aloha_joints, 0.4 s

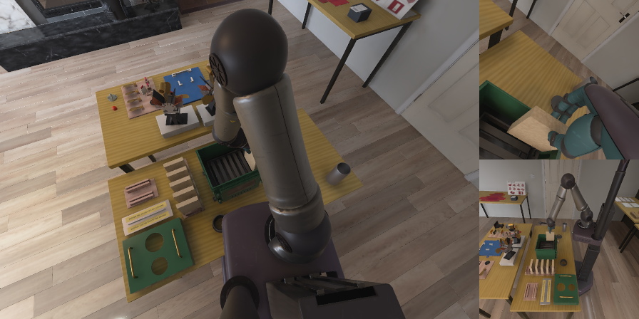R joints -28 36 -4 123 124 -42 -32, 410 35 279, 0 0 -100, 28 -96 0, 14, tips 15 33 124, 24 62 125, 7 62 125, -10 43 56, -22 41 51. Torso joints 835. Base. Camera 6 146 981, 46 -7 -88, -14 -99 0
[-0.495, 0.631, -0.074, 2.145, 2.166, -0.742, -0.564, 0.15, 0.015, 0.033, 0.124, 0.024, 0.062, 0.125, 0.007, 0.062, 0.125, -0.010, 0.043, 0.056, -0.022, 0.041, 0.051, 0.835, 0.000, 0.000, 0.000]

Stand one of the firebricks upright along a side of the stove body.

[-0.479, 0.653, -0.106, 2.163, 2.118, -0.713, -0.539, 0.00, 0.016, 0.052, 0.118, 0.022, 0.053, 0.122, 0.006, 0.053, 0.121, -0.011, 0.043, 0.056, -0.022, 0.041, 0.051, 0.835, 0.000, 0.000, 0.000]
